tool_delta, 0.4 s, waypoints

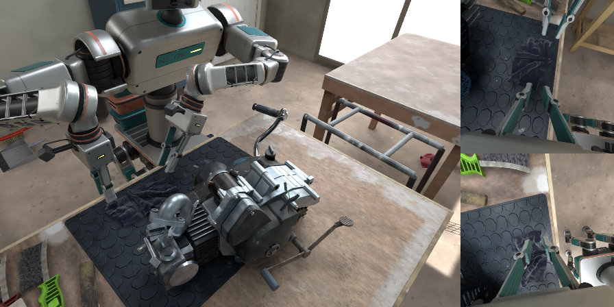R -305 583 536, 0 100 0, -72 0 70, 29. L -170 591 657, -39 84 -37, -71 -2 70, 28. Camera 654, 2 64 77, 100 -3 0

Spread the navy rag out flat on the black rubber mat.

R499496549501501500500 L496489544
